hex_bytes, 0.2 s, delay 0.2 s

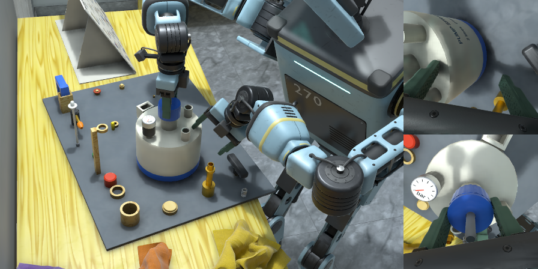R -33 881 1090, 0 100 0, 20 0 98, 58. L 77 961 1062, -46 85 26, 74 53 -42, 90. Base. Camera 1911, 4 67 74, 100 -6 0

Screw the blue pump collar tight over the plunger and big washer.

7FE7FC7E9812813CEE60A8008008008008008002E9800800800
